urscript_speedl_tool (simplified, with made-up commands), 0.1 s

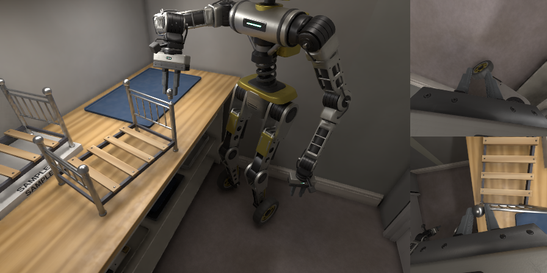R -118 363 716, -10 94 -32, -95 0 30, 25. L 450 918 723, 0 100 0, -99 0 13, 30. Base. Camera 1430, 0 62 79, 100 0 0

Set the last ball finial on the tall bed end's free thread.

right: speedl(in_tool([-0.015, 0.005, 0.016, 0.00, 0.00, 0.00]), a=5)
right: rq_move(255)
left: speedl(in_tool([0.000, 0.000, 0.000, 0.00, 0.00, 0.00]), a=5)
left: rq_move(185)
set_base([0.000, 0.000, 0.00])
